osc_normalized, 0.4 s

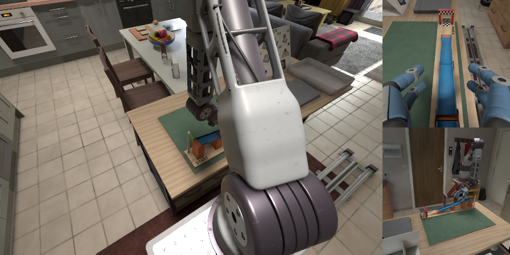R 526 -285 166, 0 -72 -69, -100 -2 2, 80, tips 18 -48 146, 18 48 147, -18 48 146, -18 -48 147. Base. Head -31 49. Camera 165 150 744, 56 -34 -76, -52 -85 0

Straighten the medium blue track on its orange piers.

[0.003, -0.006, -0.021, -0.004, 0.011, -0.002, -0.27, 0.000, 0.000, 0.000, 0.000, 0.000, 0.000, 0.000, 0.000, 0.000, 0.000, 0.007, 0.000, 0.000, 0.000, 0.000, 0.000, 0.000]
